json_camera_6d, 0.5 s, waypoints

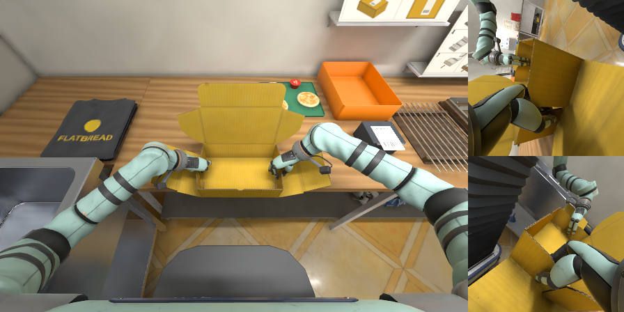R 151 69 641, 0 63 77, -100 0 -1, 0, tips 13 31 104, 18 41 105, 2 41 103. L -113 36 672, 2 8 100, -100 -3 2, 0, tips 14 -33 104, 19 -42 105, 2 -44 106. Base. Head 0 52. Camera 1426, 0 -57 -82
{"right": {"position": [0.151, 0.069, 0.641], "rotation": [0.005, 0.774, -0.634, -1.000, 0.002, -0.005], "gripper": 0.000, "thumb": [0.013, 0.031, 0.104], "index": [0.018, 0.041, 0.105], "middle": [0.002, 0.041, 0.103]}, "left": {"position": [-0.113, 0.036, 0.672], "rotation": [-0.029, 0.997, -0.077, -0.999, -0.027, 0.017], "gripper": 0.000, "thumb": [0.014, -0.033, 0.104], "index": [0.019, -0.042, 0.105], "middle": [0.002, -0.044, 0.106]}, "base": [0.000, 0.000, 0.000], "head": [-0.002, 0.906]}

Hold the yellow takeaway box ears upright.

{"right": {"position": [0.151, 0.070, 0.642], "rotation": [0.005, 0.777, -0.629, -1.000, 0.003, -0.005], "gripper": 0.000, "thumb": [0.016, 0.057, 0.092], "index": [0.015, 0.021, 0.095], "middle": [0.004, 0.037, 0.101]}, "left": {"position": [-0.094, 0.037, 0.674], "rotation": [0.092, 0.989, 0.115, -0.992, 0.101, -0.072], "gripper": 0.000, "thumb": [0.018, -0.056, 0.092], "index": [0.016, -0.025, 0.098], "middle": [0.004, -0.035, 0.101]}, "base": [0.000, 0.000, 0.000], "head": [-0.002, 0.906]}
